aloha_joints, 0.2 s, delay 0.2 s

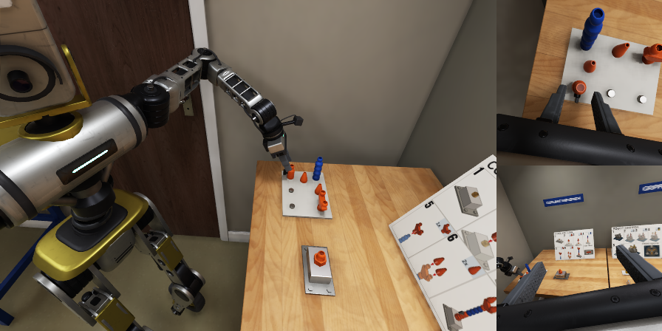R joints -38 71 117 132 -52 69 7, 237 -291 507, 82 56 -10, 57 -82 9, 110. L joints 72 102 -89 123 -116 57 51, 354 467 72, 39 15 -91, 36 -93 0, 40. Torso joints 434. Base. Camera 555 -197 624, -36 68 -64, 89 46 -1
[1.264, 1.788, -1.555, 2.144, -2.017, 0.996, 0.888, 0.37, -0.657, 1.233, 2.035, 2.308, -0.899, 1.209, 0.122, 1.00, 0.434, 0.000, 0.000, 0.000]

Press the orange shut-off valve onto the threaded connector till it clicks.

[1.213, 1.707, -1.609, 2.052, -2.086, 0.907, 0.929, 0.37, -0.657, 1.233, 2.035, 2.308, -0.899, 1.209, 0.122, 1.00, 0.434, 0.000, 0.000, 0.000]
